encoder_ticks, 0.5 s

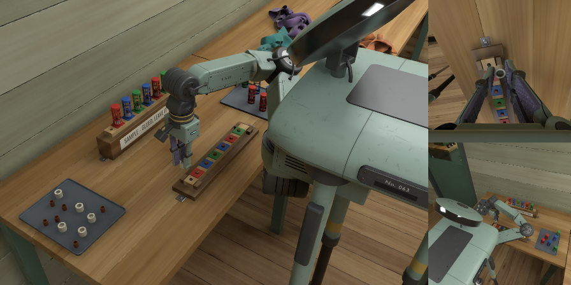R joints 66 103 -62 136 -61 99 -3, 517 31 97, 1 0 -100, 98 -20 1, 18. Torso joints 554. Base. Camera -26 730 882, 41 -65 -63, -84 -54 1
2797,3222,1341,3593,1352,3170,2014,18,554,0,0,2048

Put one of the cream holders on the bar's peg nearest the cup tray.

2897,3212,1339,3655,1359,3148,1841,13,553,0,0,2048
